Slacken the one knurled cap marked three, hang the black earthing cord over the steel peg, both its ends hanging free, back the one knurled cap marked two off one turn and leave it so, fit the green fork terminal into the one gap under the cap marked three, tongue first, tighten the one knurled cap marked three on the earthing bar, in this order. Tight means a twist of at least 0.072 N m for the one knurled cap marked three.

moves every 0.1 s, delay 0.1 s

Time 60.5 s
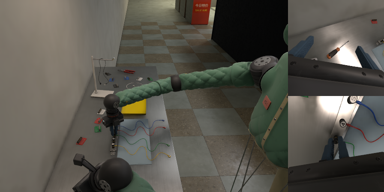C530 R453709508500600500588500548012e552665588 L443652374436566540553500585110e579673301

R501498500500554500500
R501498500500542500510
R501498500499520500500
hold
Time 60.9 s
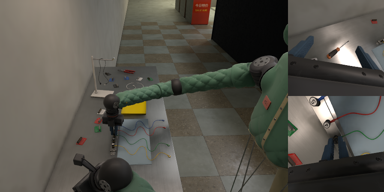C530 R453709508500600500598500481012e553670585 L443652374436566540553500585110e579673301

hold
R501500501500488500500
R501499501500466500500
R501498501500451500500
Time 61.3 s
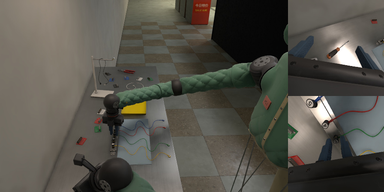C530 R453709508500600500597500474022e553670585 L443652374436566540553500585110e579673301

R501498500500447501500
R501498501500446501500
R501499501500445500500
R501498501500446500500
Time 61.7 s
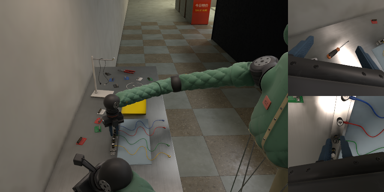C530 R453709508500600500585500553022e552664588 L443652374436566540553500585110e579673301

R501498500500446500500
R501498501500446500500
R501499501500447500500
R501499501499445500500
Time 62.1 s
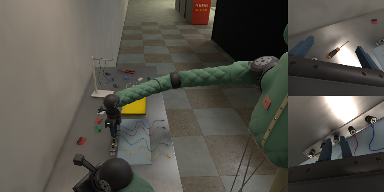C530 R453709508500600500521500598022e551658590 L443652374436566540553500585110e579673301

R501498501499445500500
R501498501500446500500
R501498500500446500500
R501498500500447500500
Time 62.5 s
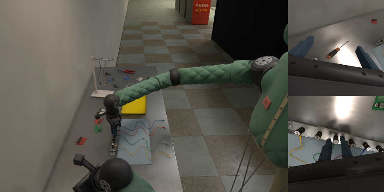C530 R453709509500600500442500581022e550654592 L443652374436566540553500585110e579673301

R501499500500447500500
R501498500500447500500
R501499501500446500500
R501498501499446500500
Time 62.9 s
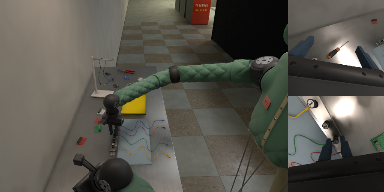C530 R453709508500600500401500514022e549649592 L443652374436566540553500585110e579673301

R501498501500447500500
R501498501500447500500
R501499501500446500500
R501498501500446500500
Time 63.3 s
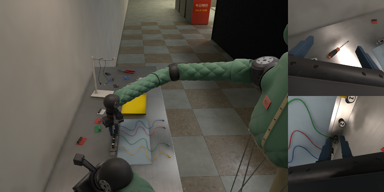C530 R453709508500600500422500438022e548646593 L443652374436566540553500585110e579673301

R501498500500445500500
R501499500500445500500
R501498501500447500500
R501498501500458500500
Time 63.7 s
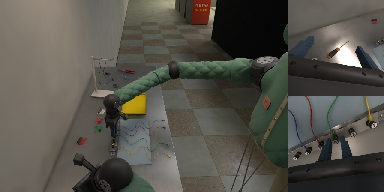C530 R453709508500600500482500402022e548643593 L443652374436566540553500585110e579673301

R501498500500480500500
R502499500
hold
hold
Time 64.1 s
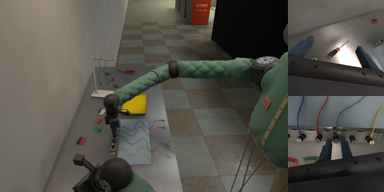C530 R453709508500600500529500404022e547641594 L443652374436566540553500585110e579673301

hold
R501499501500500500477
hold
hold
R501498500
